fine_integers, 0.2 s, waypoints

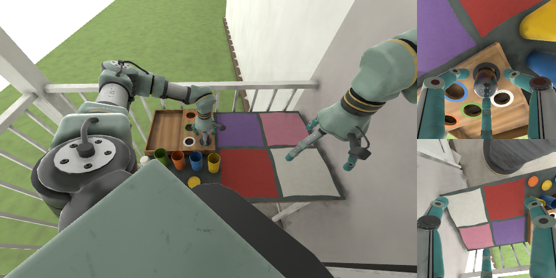R 453 -12 341, 0 0 -100, 0 100 0, 142, tips 0 -82 147, 71 41 147, -71 41 147. L 432 383 80, 0 0 -100, -74 -68 0, 70, tips 0 43 147, 37 -22 146, -37 -22 146. Base. Head 41 53. Camera 79 50 702, 45 40 -80, 66 -75 0
45255,-1247,34118,-47,-31384,3,14210,0,-8181,14668,7069,4080,14675,-7069,4080,14674,43225,38264,7957,-28731,12619,-29,7041,0,4317,14662,3743,-2177,14627,-3739,-2154,14609,0,0,0,7192,9214

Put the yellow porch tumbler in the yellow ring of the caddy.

45265,-1246,34115,-51,-31394,-9,14210,0,-8180,14669,7068,4079,14675,-7068,4079,14675,43093,38069,10420,-28731,12624,-31,7145,0,4370,14665,3811,-2238,14629,-3727,-2150,14614,4,-2,-3,7172,9200
